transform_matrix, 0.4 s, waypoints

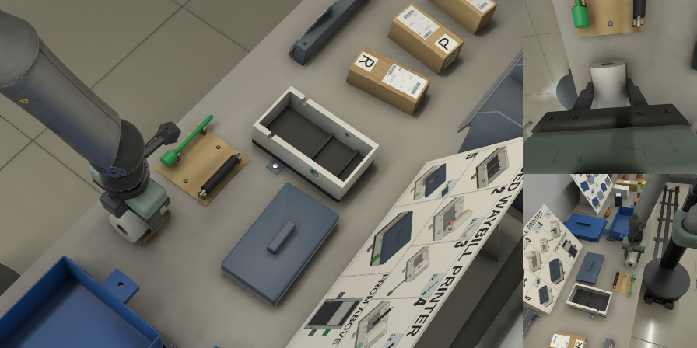R 303 -306 33, 10 0 -99, 0 -100 0, 55. Base. Camera -92 -783 1245, 41 27 -87, 62 -78 5
matrix: 0.994 -0.002 0.105 0.303 -0.003 -1.000 0.004 -0.306 0.105 -0.004 -0.994 0.033; gripper: 0.055
base: 0.000 0.000 0.000

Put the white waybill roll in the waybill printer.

matrix: 0.995 -0.002 0.102 0.311 -0.001 -1.000 -0.008 -0.311 0.102 0.008 -0.995 0.075; gripper: 0.045
